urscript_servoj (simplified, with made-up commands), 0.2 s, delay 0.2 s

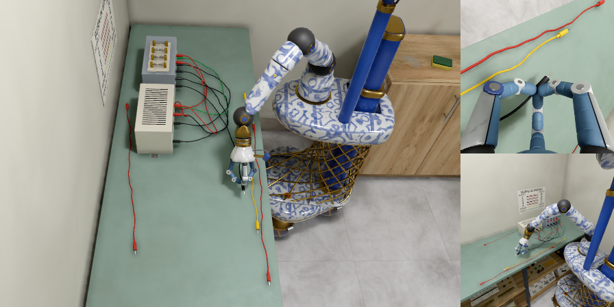R joints -57 41 -8 95 -122 -34 145, 350 521 59, -9 53 -84, 78 57 27, 4, tips 0 -10 132, 8 5 130, -8 6 133. Torso joints 487. Base. Camera 438 1528 1397, -2 -65 -76, -100 -6 7
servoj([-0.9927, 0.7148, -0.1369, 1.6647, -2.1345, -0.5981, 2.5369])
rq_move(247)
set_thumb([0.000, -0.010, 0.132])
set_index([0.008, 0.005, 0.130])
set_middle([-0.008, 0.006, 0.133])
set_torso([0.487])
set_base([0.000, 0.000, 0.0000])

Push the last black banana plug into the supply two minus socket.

servoj([-0.9992, 0.7002, -0.1488, 1.6669, -2.1468, -0.6127, 2.5531])
rq_move(255)
set_thumb([0.000, -0.007, 0.130])
set_index([0.007, 0.004, 0.129])
set_middle([-0.003, 0.003, 0.129])
